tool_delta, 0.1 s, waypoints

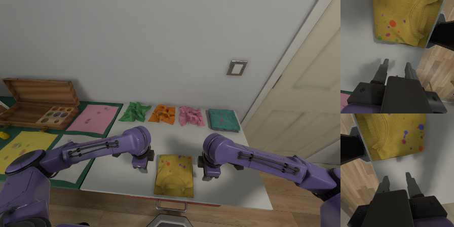R 151 562 199, 1 100 1, 9 -2 100, 47. L -110 562 230, 0 100 2, -8 2 -100, 47. Base. Head 6 46. Camera 1455, 0 72 70, 100 0 0

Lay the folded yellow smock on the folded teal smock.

R520490506502500500501 L522512506498500500501 B500500500 E505503
